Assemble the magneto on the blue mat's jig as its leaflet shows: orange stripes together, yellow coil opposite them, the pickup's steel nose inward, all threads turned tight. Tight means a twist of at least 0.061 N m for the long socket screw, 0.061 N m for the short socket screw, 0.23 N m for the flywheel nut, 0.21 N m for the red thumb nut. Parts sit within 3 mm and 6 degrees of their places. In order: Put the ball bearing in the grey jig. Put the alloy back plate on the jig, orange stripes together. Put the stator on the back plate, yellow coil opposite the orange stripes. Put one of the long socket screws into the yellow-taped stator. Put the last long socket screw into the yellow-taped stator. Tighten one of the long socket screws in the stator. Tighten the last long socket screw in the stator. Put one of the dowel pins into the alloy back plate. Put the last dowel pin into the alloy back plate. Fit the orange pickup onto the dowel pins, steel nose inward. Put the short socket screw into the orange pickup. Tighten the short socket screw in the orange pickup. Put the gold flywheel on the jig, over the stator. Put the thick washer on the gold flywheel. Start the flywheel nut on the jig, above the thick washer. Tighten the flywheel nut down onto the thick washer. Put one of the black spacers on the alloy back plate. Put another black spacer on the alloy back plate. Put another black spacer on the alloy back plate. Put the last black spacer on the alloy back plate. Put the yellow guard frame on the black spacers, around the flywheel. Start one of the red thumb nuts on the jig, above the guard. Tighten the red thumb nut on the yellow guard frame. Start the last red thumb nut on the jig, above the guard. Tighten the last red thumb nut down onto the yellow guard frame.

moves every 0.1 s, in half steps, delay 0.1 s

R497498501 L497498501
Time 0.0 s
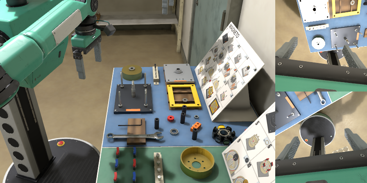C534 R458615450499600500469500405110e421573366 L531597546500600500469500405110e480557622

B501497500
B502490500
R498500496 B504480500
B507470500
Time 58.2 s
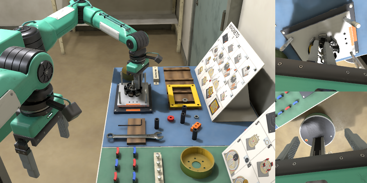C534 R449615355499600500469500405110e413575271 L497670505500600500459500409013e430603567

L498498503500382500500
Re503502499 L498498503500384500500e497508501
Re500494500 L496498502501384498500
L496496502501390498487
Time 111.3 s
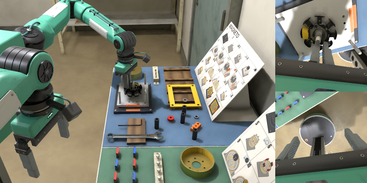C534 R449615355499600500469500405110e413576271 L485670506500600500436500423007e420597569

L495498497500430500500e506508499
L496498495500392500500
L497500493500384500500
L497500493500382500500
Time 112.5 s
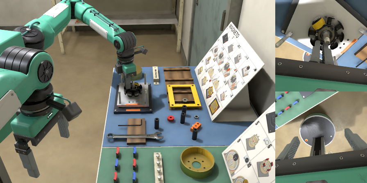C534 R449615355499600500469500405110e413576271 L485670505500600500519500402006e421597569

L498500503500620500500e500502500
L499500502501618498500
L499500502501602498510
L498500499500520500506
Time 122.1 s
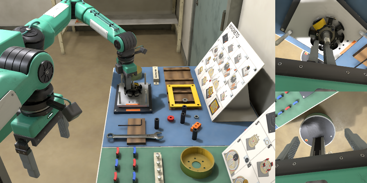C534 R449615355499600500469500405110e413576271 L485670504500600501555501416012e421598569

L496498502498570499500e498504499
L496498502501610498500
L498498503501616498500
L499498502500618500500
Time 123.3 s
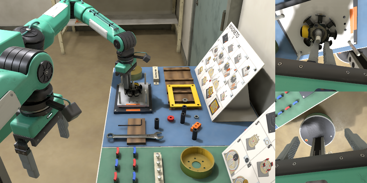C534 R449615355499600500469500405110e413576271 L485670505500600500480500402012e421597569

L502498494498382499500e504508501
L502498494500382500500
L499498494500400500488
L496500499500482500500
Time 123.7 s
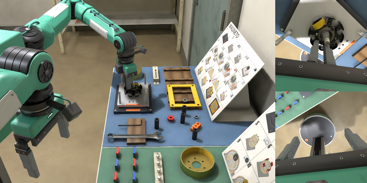C534 R449615355499600500469500405110e414576271 L485670504500600500563500422009e421598569

L496498499500570500500
L494498501500610500500
L496498502500618500500
L498498503500620500500e500504500
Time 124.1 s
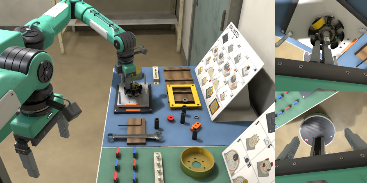C534 R449615355499600500469500405110e413576271 L485670505500600500519500402006e421597569

L501498503500620500500
L501498503499618497500
L502498501499610497500
L501498498500568500500
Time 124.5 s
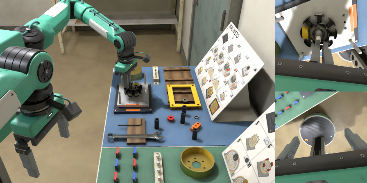C534 R449615356499600500469500405110e413576271 L485670506500600500444500417006e420597569

L499498497500524500500
hold
hold
L496498495498450499510
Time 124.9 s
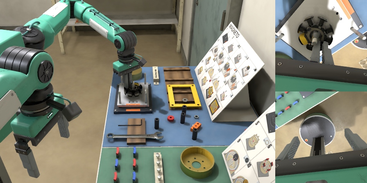C534 R449615355499600500469500405110e413576271 L485670506500600500422500438006e420597569

L496498492498400499506e503508499
L496498492500384500500
L497498493500384500500
L498500496500382500500
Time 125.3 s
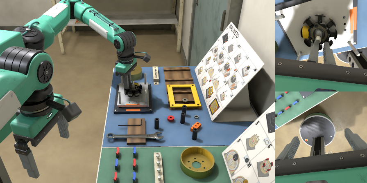C534 R449615355499600500469500405110e413576271 L485670505500600500469500405012e420598569

L499500494500382500500
L499498494500384500500
L499498494500400500488
L497498498500482500500e501508503
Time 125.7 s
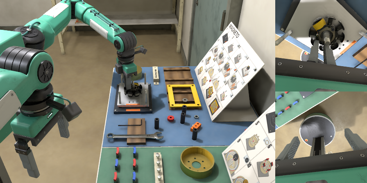C534 R449615355499600500469500405110e413576271 L485670504500600500563501422011e422598569

L496498499498570499500
L496498502498610499500
L496498502501618498500
L498498503501618498500
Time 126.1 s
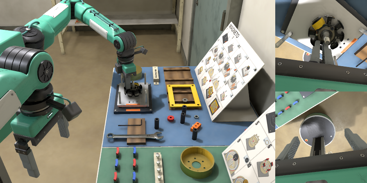C534 R449615356499600500469500405110e413576271 L485670505500600500530500404007e421598569

L501498503500618500500
L501498503500620500500e499502502
L499498502500602500510
L498498499500518500506
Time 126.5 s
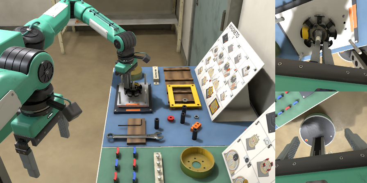C534 R449615355499600500469500405110e413576271 L485670506500600500443500418006e420597569

L496498495500430500500
L496500495500390500500
L496498495501384498500e504508501
L497498493501384498500
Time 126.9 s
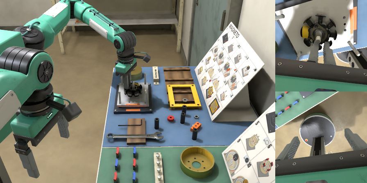C534 R449615355499600500469500405110e413576271 L485670505500600500480500402012e420598569

L499498494500382500500
L499500494500382500500
L501498496498400499488
L498498496498482499500
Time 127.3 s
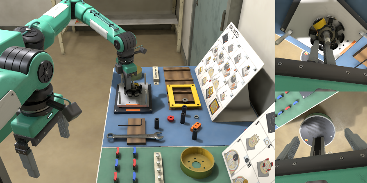C534 R449615355499600500469500405110e413576271 L485670504500600501563501422012e421598569

L497498501500570500500
L496498502500610500500e500504500
L496498502500618500500
L498498503500618500500
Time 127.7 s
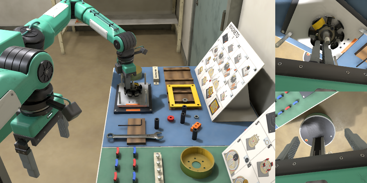C534 R449615355499600500469500405110e413576271 L485670505500600500519500402007e421598569

L499498502500618500500
L501498503500618500500
L502498501500602500510
L498498499499518497506e501504498
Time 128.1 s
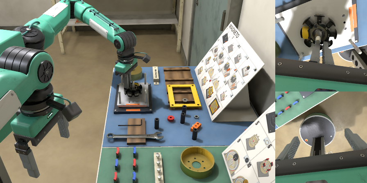C534 R449615355499600500469500405110e413576271 L485670506500600500436500423007e420597569

L496498495499430497500
L494498494500390500500
L496498492500382500500
L498500492500380500500e511508498
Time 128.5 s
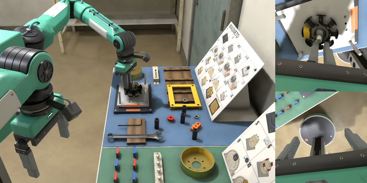C534 R449615356499600500469500405110e413576271 L485670505500600500479500402013e421597569

L500500493498382499500
L501500496498382499500
L498498496500398500487
L497498498500482500500
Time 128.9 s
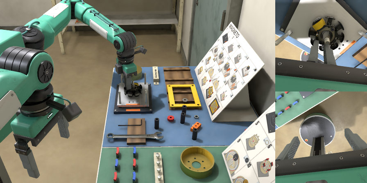C534 R449615355499600500469500405110e413576271 L485670504500600500555500417013e421598569

L496498499500572500500
L496498502500610500500e496504502
L496498502500616500500
L498498503500618500500
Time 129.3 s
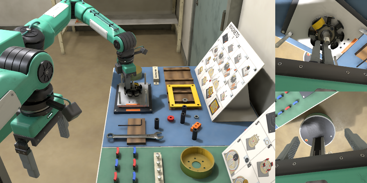C534 R449615355499600500469500405110e413576271 L485670505500600501529501404006e421598569

L498498503500618500500
L501498503500618500500
L499498502500602500510
L498498499500518500506e502504501
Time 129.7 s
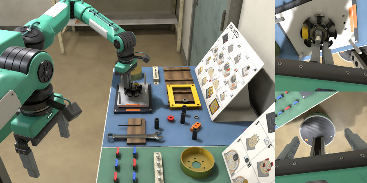C534 R449615355499600500469500405110e413576271 L485670506500600500436500423006e420597569

L498498496500430500500
L496498495500390500500
L496500495500382500500
L497498493500382500500e507510500
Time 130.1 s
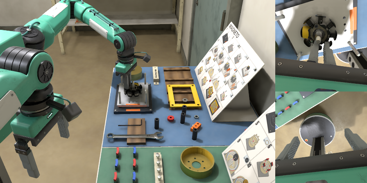C534 R449615355499600500469500405110e413576271 L485670505500600500469500405012e420597569

L500498493500384500500
L502500494501384498500
L501498496500398500488
L497498498498480499500
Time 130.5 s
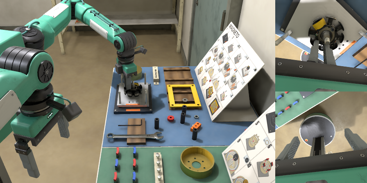C534 R449615355499600500469500405110e413576271 L485670504500600501555501416012e421598569

L496498499498568499500
L496498502501602498500
L498498503501600498500
L499498502500580500500
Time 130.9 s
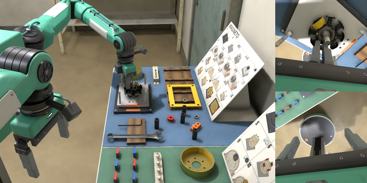C534 R449615355499600500469500405110e413576271 L485670505500600500533500405006e421598569

L497498501500554500500e499506502
L498498499501528498500
hold
hold
